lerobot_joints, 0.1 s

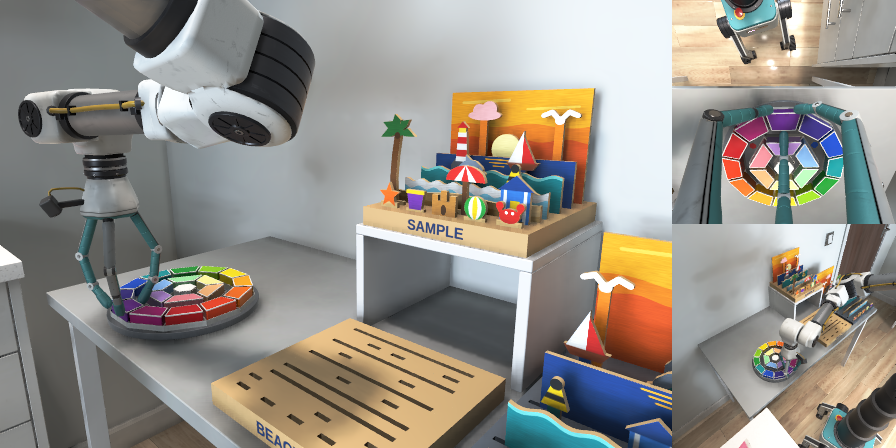R joints 58 19 -93 109 57 -87 46, 429 58 44, 0 1 -100, 70 71 1, 41, tips 0 -25 199, 22 11 198, -27 16 200. Torso joints 497. Base. Camera -33 -597 346, 85 48 -24, 49 -87 -2
{"j1.pos": 58.3, "j2.pos": 19.4, "j3.pos": -92.7, "j4.pos": 108.7, "j5.pos": 57.2, "j6.pos": -87.0, "j7.pos": 45.6, "grip.pos": 24, "thumb_x.pos": 0.0, "thumb_y.pos": -25.4, "thumb_z.pos": 198.9, "index_x.pos": 21.9, "index_y.pos": 11.2, "index_z.pos": 198.4, "middle_x.pos": -27.1, "middle_y.pos": 15.6, "middle_z.pos": 200.1, "t1.pos": 497.3, "forward.pos": 0.0, "left.pos": 0.0, "turn_left.pos": 0.0}

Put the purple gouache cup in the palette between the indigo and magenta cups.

{"j1.pos": 60.6, "j2.pos": 19.8, "j3.pos": -90.4, "j4.pos": 110.3, "j5.pos": 60.2, "j6.pos": -89.4, "j7.pos": 45.3, "grip.pos": 28, "thumb_x.pos": 0.0, "thumb_y.pos": -31.0, "thumb_z.pos": 198.9, "index_x.pos": 26.9, "index_y.pos": 14.7, "index_z.pos": 198.4, "middle_x.pos": -30.7, "middle_y.pos": 17.6, "middle_z.pos": 199.6, "t1.pos": 497.4, "forward.pos": 0.0, "left.pos": 0.2, "turn_left.pos": 0.0}
